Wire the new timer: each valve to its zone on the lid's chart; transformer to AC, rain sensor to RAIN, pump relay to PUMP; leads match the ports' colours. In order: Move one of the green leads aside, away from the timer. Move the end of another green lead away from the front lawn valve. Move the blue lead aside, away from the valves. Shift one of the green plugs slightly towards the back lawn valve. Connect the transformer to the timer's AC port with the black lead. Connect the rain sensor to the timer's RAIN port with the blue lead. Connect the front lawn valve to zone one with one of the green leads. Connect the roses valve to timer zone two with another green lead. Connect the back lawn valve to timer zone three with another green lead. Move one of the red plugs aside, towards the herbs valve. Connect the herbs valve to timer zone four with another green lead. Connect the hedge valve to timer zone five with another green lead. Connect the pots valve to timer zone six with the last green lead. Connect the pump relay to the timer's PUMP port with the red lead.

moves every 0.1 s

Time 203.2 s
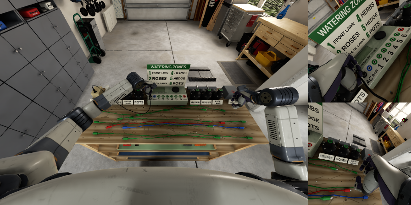C554 R613621335490599504538500593010t517529607i518565608m506544574r490540566l479539559e616614239 L495641373510599496462500407000t518464605i519446607m506457572r490460565l479461558e418602298 E500553

L499509500i501506497m500500497r500500497e499500500
L499513500t500495498i501505498m500500497r500500497l500500498
L499516500m500500497l500500498
L499519499t500496499i501505498m500500497r500500497l500499498
L499521499t501496499m500500497r500499497l500499498
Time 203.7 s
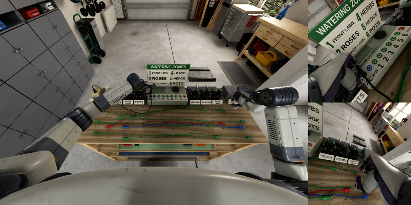C553 R613621335490599504538500593010t517529607i518565608m506544574r490540566l479539559e616614239 L495643374511599498462502407000t517463603i519445606m507457567r490460560l479460554e418603298 E500553

L499521498t501493498i501508497m500500497l500499498
Lt502489497i502512495m500499498
L499520498t502486496i503515494r499499499l500499499
Lt502485494i503516492m500499499l500499499
Lt502484494i503517492m500499499
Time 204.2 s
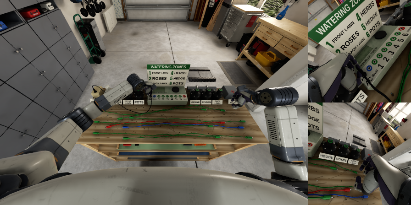C553 R613621335490599504538500593010t517529607i518565608m506544574r490540566l479539559e616615240 L495643375511599498462503408000t517463602i519444605m507456564r490459557l478459552e418603298 E500553

L499516497r500499499
L499512497
L499509498
L499506498t502486494i503516492r500499499
L499505498t502491496i502510494m500501502r500500501l500501501
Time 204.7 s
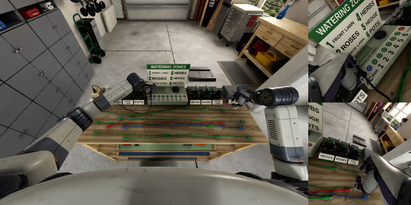C553 R613621335490599504538500593010t517529607i518565608m506544574r490540566l479539559e616614239 L495643374510599497462501407000t517462604i519445607m507455563r490458556l478458551e418602298 E500553

L499504498t501501501i500499499m500500506r500501504l501502505
Lt500507502i498492500m500501510r500501506
L501503499t500509503i498490501m500501509r500501505l501501507
Lt500510504i498490502
L501501499t500508503i499496501r500500502l500501502
